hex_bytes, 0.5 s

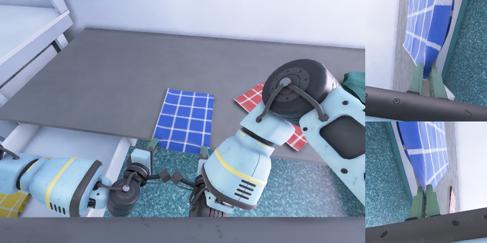R 73 504 237, 7 38 92, 3 -93 38, 4. L -97 504 265, 23 37 90, -9 93 -36, 12. Base. Head 0 54. Camera 1264, 0 81 58, 100 0 0

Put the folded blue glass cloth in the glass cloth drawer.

7F4A9479E9E37E6806F2D7E756779D60A7F07E0F07800800800800800
